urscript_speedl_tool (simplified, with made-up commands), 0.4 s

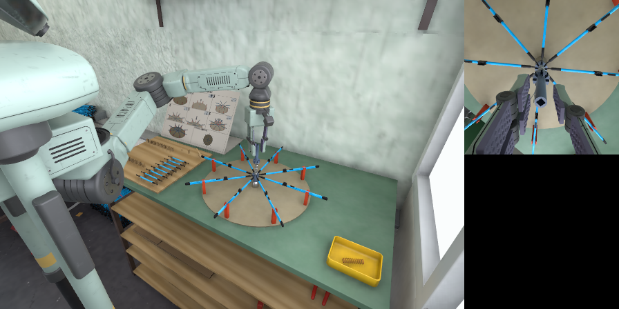R 86 389 728, 0 100 0, 95 0 30, 28. Base. Camera 562, 0 50 87, 100 1 0

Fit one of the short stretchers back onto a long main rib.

speedl(in_tool([0.002, -0.003, -0.078, 0.00, 0.00, 0.00]), a=5)
rq_move(195)
set_base([0.000, 0.000, 0.000])
